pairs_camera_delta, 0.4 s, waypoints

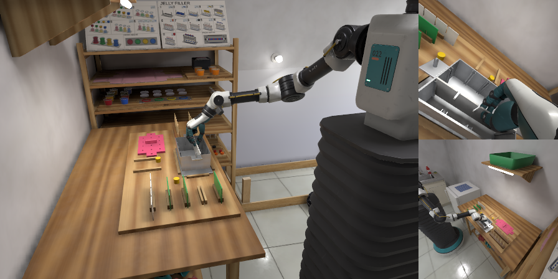R -63 14 1324, -3 94 35, -97 5 -22, 0, tips 16 39 124, 24 52 125, 6 52 125, -10 43 56, -21 40 52. Base. Camera 630, -2 -92 -39

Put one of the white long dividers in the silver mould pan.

position x=+0 y=+9 z=+4 rotation rx=+0.1 ry=+0.0 rz=+0.1 thumb thumb_x=+2 thumb_y=+16 thumb_z=-6 index index_x=-3 index_y=-8 index_z=-4 middle middle_x=-1 middle_y=-7 middle_z=-3 ring ring_x=+0 ring_y=-1 ring_z=-1 little little_x=+1 little_y=+0 little_z=+0 | base forward=+0 left=+0 turn_left=+0.0
